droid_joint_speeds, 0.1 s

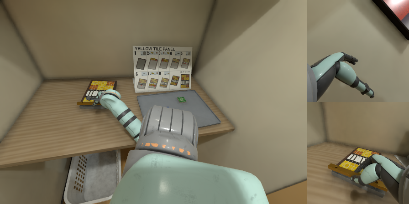R joints 4 18 34 110 29 -75 81, 440 -539 888, 62 11 -78, 29 -95 9, 2, tips 13 29 104, 13 50 105, 6 38 53. L joints -31 20 -2 130 34 19 58, 348 286 990, 79 -59 17, -55 -80 -25, 81, tips 13 10 103, 18 -89 104, 3 -89 105. Torso joints 267. Base. Head -78 41. Camera 60 -83 1401, 9 -74 -67, -97 -21 10

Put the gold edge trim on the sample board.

[0.02, -0.07, -0.01, 0.00, -0.13, 0.01, 0.06, 1.00, 0.000, 0.000, 0.000, 0.000, 0.000, 0.000, 0.000, 0.000, 0.000, 0.00, 0.00, 0.00, 0.00, 0.00, 0.00, 0.00, 0.00, 0.000, 0.000, 0.000, 0.000, 0.000, 0.000, 0.000, 0.000, 0.000, 0.000, 0.000, 0.000, 0.00, 0.00, 0.00]
